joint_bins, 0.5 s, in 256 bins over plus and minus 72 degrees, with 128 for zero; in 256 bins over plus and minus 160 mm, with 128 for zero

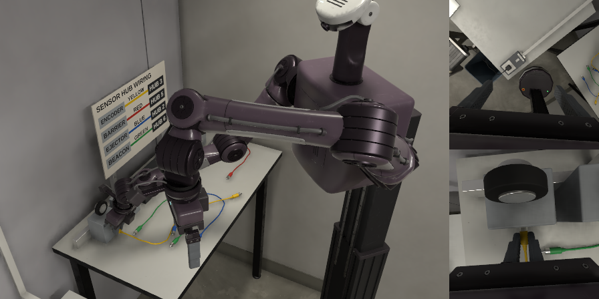R joints 35 9 -10 42 4 -63 46, 647 -323 50, 22 -23 -95, -72 -69 1, 13. L joints 138 30 -129 85 -84 41 133, 525 231 500, 0 0 -100, 0 -100 0, 110. Torso joints 926. Base. Camera 652 843 1146, -27 -78 -57, -95 32 0

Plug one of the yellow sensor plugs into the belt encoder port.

123 128 127 137 129 124 128 69 129 130 128 130 128 128 128 255 128 128 128 128
